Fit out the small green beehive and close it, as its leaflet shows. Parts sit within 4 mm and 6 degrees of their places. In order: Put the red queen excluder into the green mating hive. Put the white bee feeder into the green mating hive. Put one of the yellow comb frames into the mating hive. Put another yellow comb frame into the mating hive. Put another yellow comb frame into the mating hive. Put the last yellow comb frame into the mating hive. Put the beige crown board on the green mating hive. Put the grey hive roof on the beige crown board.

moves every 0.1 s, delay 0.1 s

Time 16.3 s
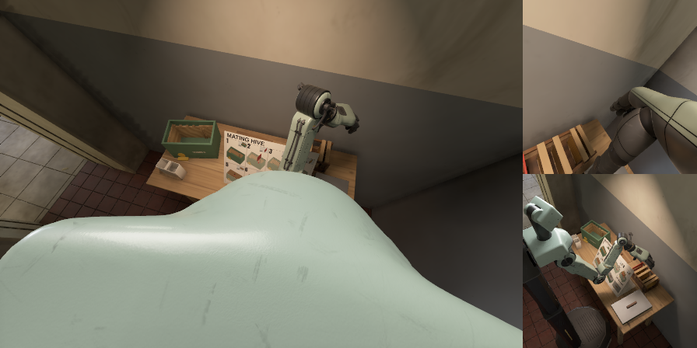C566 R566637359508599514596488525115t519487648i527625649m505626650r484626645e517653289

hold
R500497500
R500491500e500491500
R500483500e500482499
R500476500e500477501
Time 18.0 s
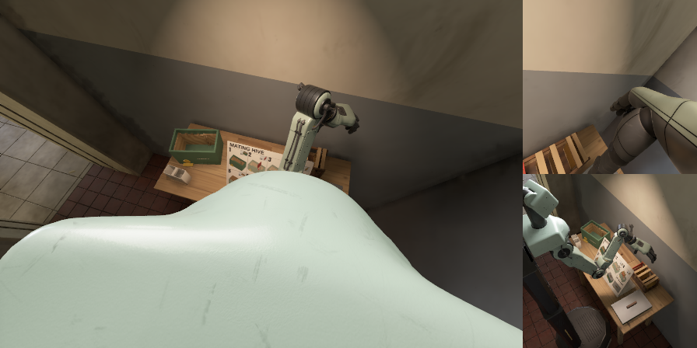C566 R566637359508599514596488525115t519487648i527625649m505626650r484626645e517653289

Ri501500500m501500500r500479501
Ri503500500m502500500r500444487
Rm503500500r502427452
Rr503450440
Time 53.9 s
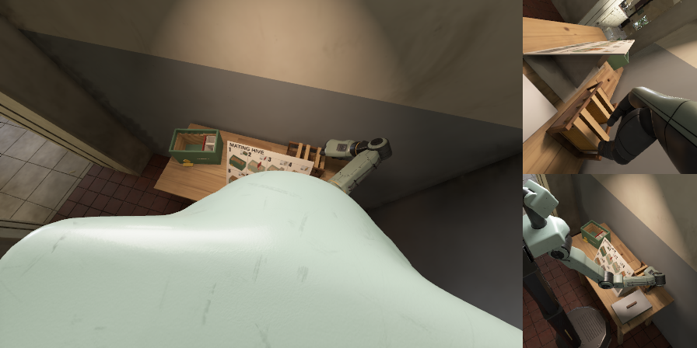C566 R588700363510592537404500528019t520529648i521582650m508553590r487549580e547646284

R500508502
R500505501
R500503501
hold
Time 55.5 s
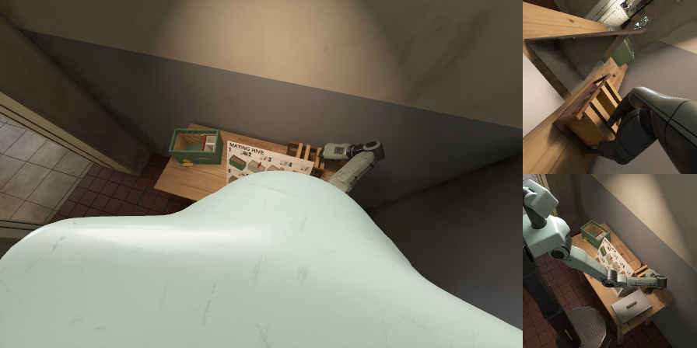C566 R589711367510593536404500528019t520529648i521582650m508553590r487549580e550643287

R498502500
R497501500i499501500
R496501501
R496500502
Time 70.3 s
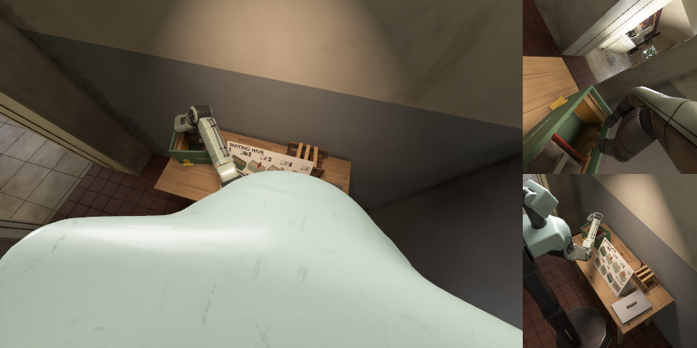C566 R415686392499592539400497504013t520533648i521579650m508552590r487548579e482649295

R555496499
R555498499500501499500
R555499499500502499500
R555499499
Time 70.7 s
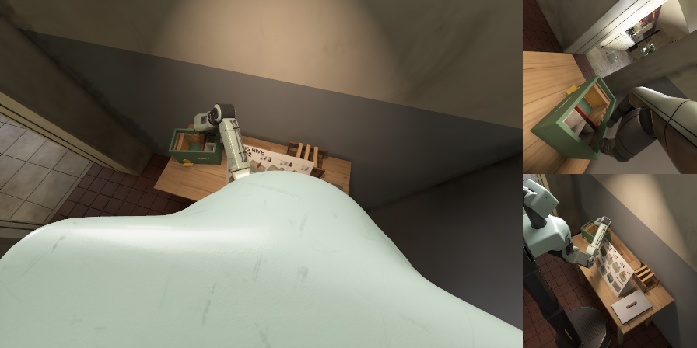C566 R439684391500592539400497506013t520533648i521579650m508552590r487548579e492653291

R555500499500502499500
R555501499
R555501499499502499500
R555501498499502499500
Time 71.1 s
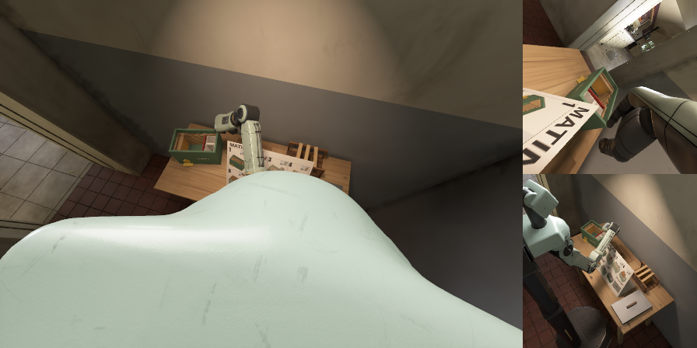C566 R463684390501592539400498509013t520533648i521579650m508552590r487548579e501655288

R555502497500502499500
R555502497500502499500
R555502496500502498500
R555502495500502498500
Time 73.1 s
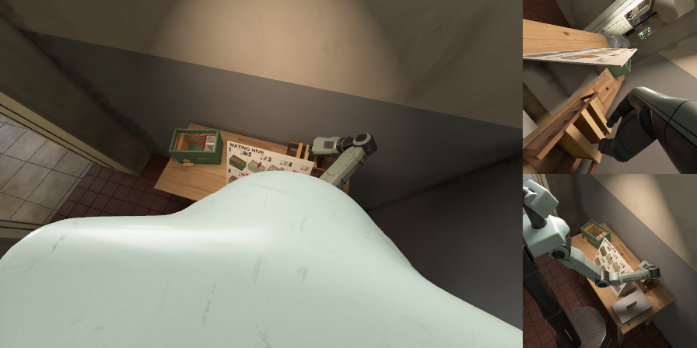C566 R573698367508591540402499520013t520533648i521579650m508552590r487548579e539650283

R503511503
R500507503
R500504501
R500502500
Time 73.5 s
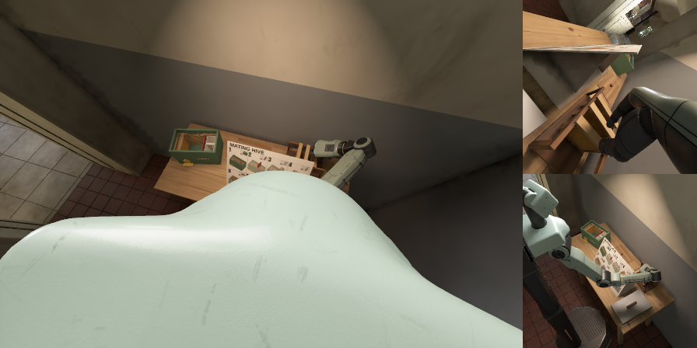C566 R575703367508591540402500520013t520533648i521579650m508552590r487548579e540649283

R500501500
hold
hold
R500505503
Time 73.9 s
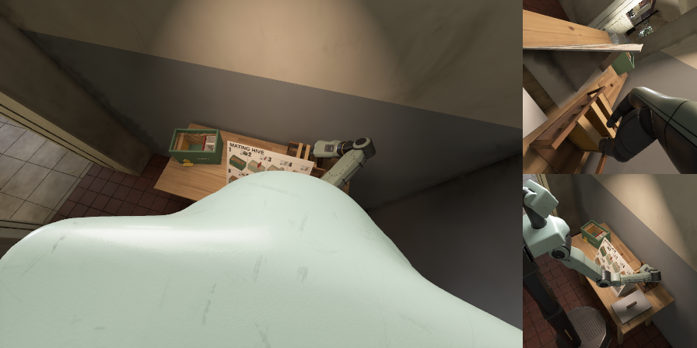C566 R575703367509591540402500520013t520533648i521579650m508552590r487548579e540649283

R500511505
R500513505
R501512505
R501510504
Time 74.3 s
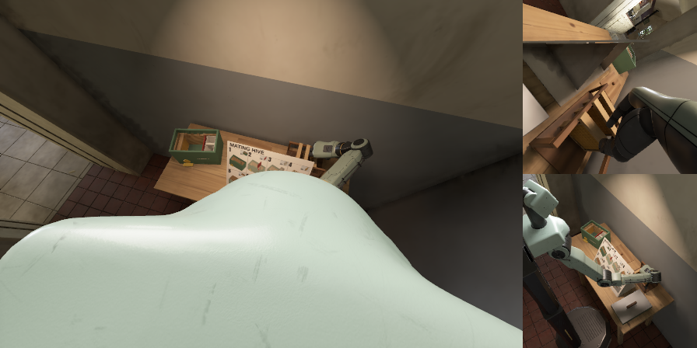C566 R575709370508591540402500520013t520533648i521579650m508552590r487548579e541648285

R500508504
R500507502
R500506500t500502500i500499500
R500506500t500505500i500496500
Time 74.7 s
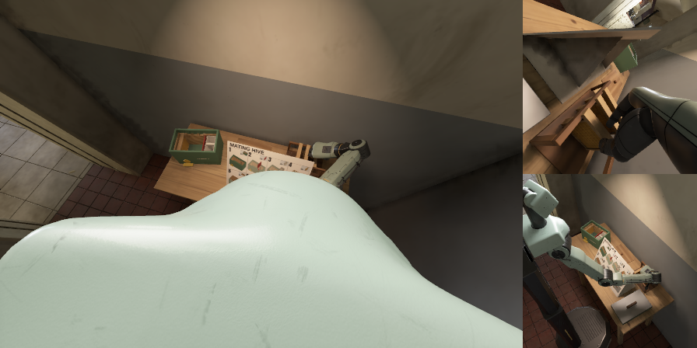C566 R576712371509591540402500520012t520534648i521579650m508552590r487548579e542647286

R499506500i500496500
Rt500504500i500495500
Rt500503500i501495500
Rt500499500i500499500
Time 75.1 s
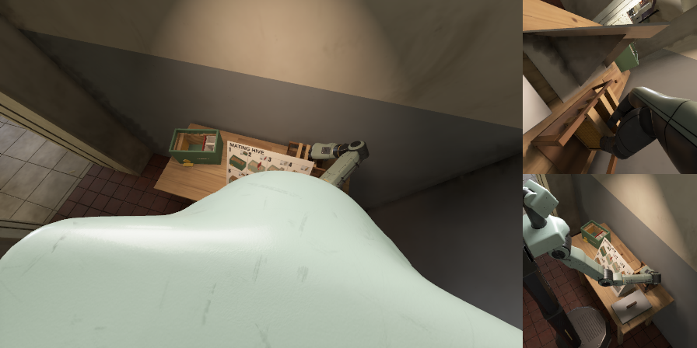C566 R575713371509591540402500520006t520538649i521574651m508552590r487548579e542647286

Rt500503499i500496499m500500499r500500499
Rt501508498i501493498m500500496r500500497
Rt501510497i502491497r500500496
Rm500500496
Rt500510497i501490497m500500496r500500497
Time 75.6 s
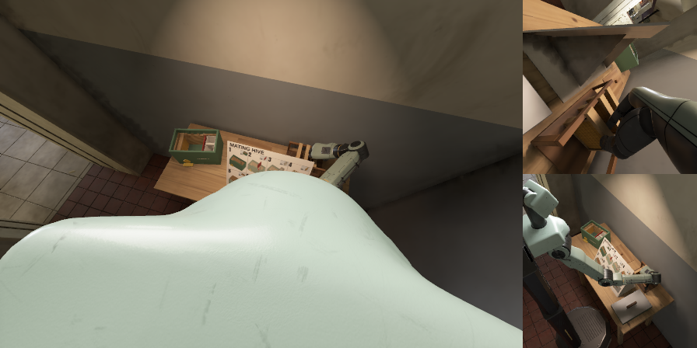C566 R575713371509591540402500520005t520539648i522573650m508552586r487548576e541647286

R500499500t501509498m500500496r500500497
R500493500i501491498m500500496r500500497
R500485500t501508498i501492498m500500496r500501497
R500475499m500500496r500501497
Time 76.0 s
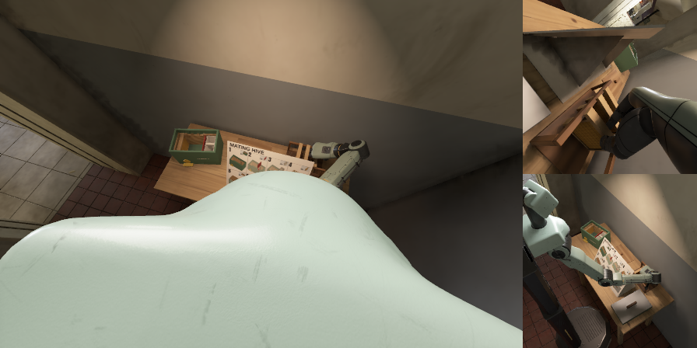C566 R575710371509591540402500520005t520539648i521573650m508553581r487549572e541648286

R500467500t501508498m500500496r500501497
R500459500m500501497r500501497
R500456501
R497460501i501493498m500501499r500502498
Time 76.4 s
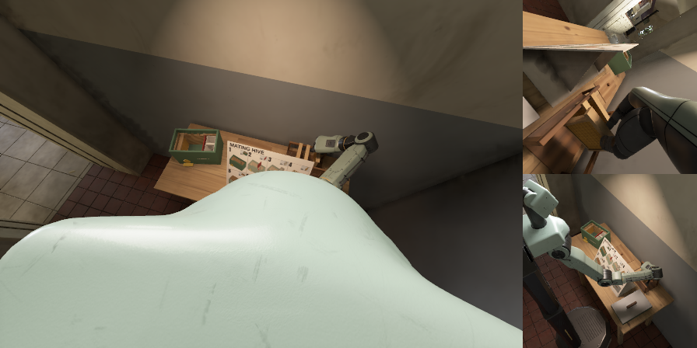C566 R576693371509591540402501521005t519539648i521573650m509554576r487550568e541648286

R492467502
R480473505
R469478508
R458484511500499501500
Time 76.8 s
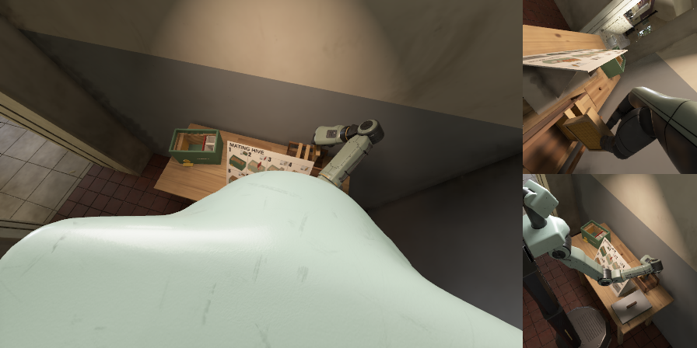C566 R567680373509591540402501520005t520539648i521573650m509554576r487552567e538649287

R451488512
R449492513500499500500
R449495514500499500500
R449497514500499501500
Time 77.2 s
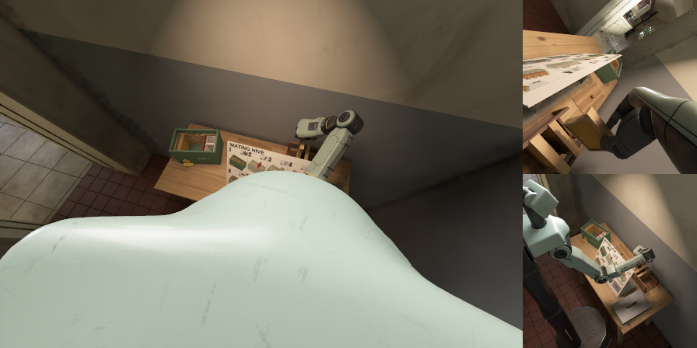C566 R545676378509591540402501519005t519539648i521573650m509554576r487552567e528652287

R449498513500499501500
R448499514501498501500
R448500515
R449501515
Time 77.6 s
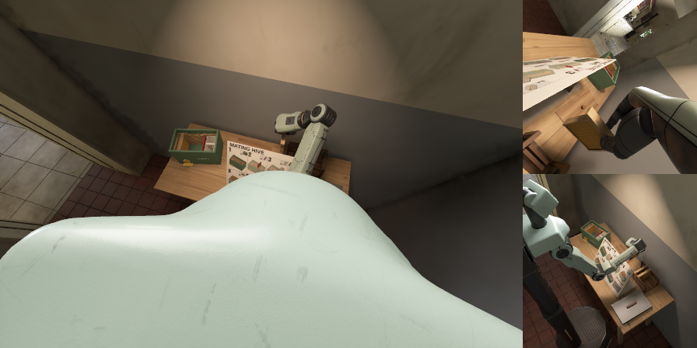C566 R522676385508591540402501517005t519539648i521573650m509554576r487552567e519654288

R449500515500499501500
R449500515500498500500
R450500516
R450499516501498501500
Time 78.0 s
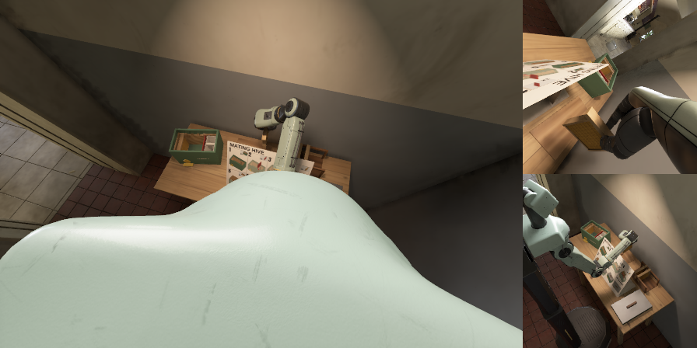C566 R499676392507592539401501516005t519539648i521573650m509554576r487552567e511653291

R449498516501498501500
R449496517501498501500
R450493516501497501500
R451489513501497501500
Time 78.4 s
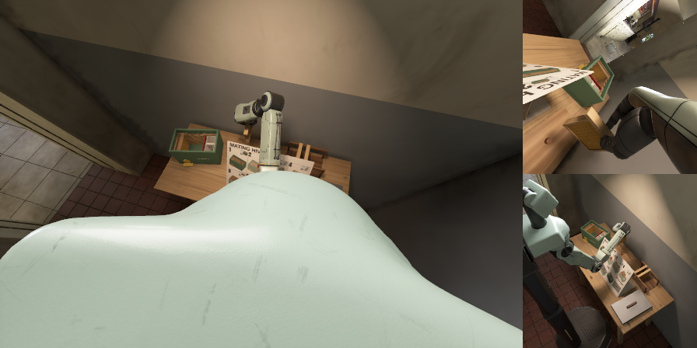C566 R477675399505591540401501512005t519539648i521573650m509554576r487552567e503651297

R450485510500497501500
R450482505500497500500
R451482499501497500500
R450484494501497501500
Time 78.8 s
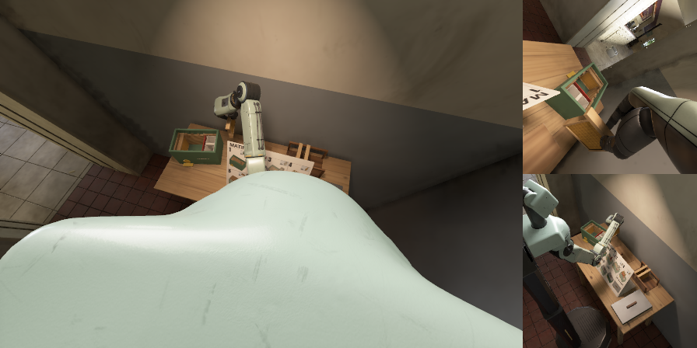C566 R455667401504591540400501508005t519539648i521573650m509554576r487552567e495647302

R450487491500497501500
R449492490
R448497490500498500500
R448503490
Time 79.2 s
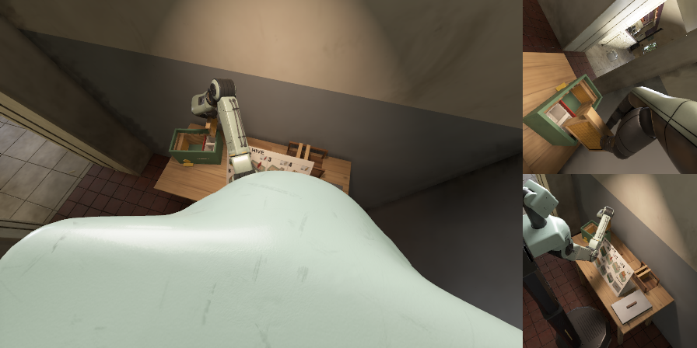C566 R432664397503592540400501505005t519539648i521573650m509554576r487552567e485645303

R449506490501499501500
R453512491501498501500
R460517493
R472521495
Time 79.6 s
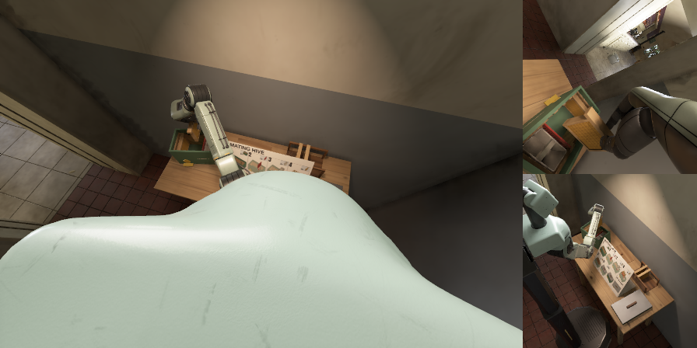C566 R411669393502591541400501503005t519539648i521573650m509554576r487552567e476644302

R484522497
R494518499
R500512500t502507499
R501507500
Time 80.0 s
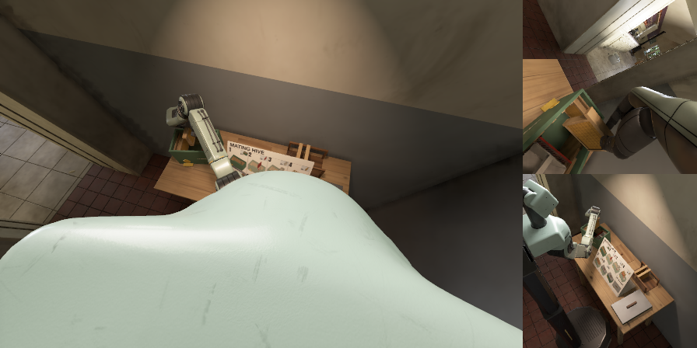C566 R406677393502591541400500503005t520539648i521573650m509554576r487552567e475644300

R501504500
hold
R500501500
hold
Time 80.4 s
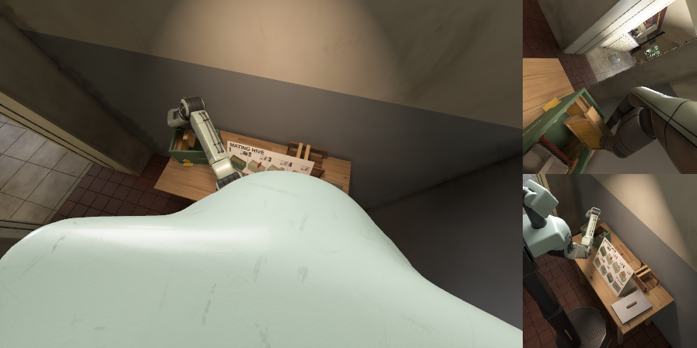C566 R406678393501591541400500503006t520539649i521573650m509554576r487552567e475645299

hold
hold
R501504500500499500500
R501509500500498499500
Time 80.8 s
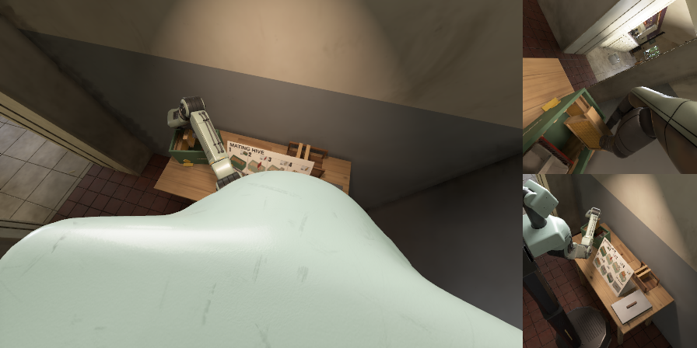C566 R406679393501591541400500502006t520539649i521573650m509554576r487552567e475645299

R501514500
R500516500
R500518499
R500518499
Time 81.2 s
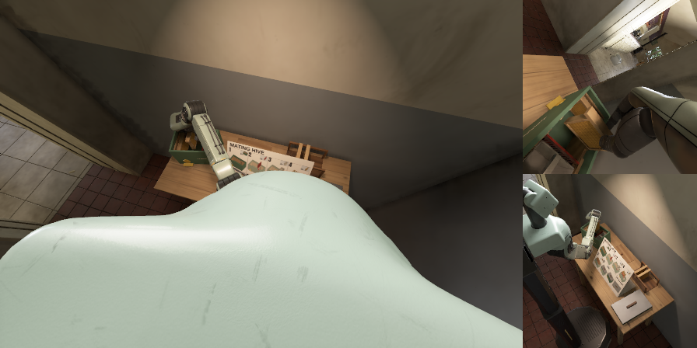C566 R406686393501591541400501501006t520539649i521573650m509554576r487552567e476645299

R500520500
R500521500
R501522499499500500500
R501521499t500508498
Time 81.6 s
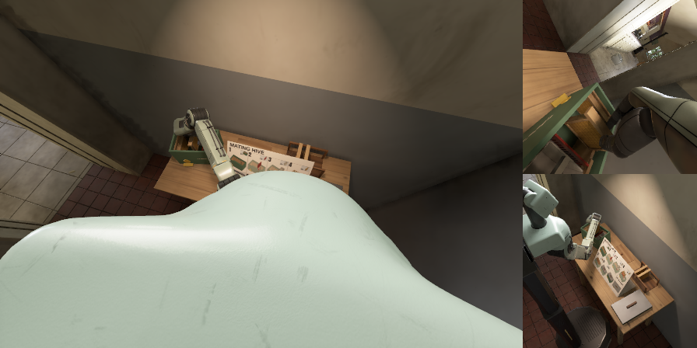C566 R406695393502592540400501501006t520539649i521573650m509554576r487552567e476646298

R500517500499500500500
R500512500
R500507500
R500505499
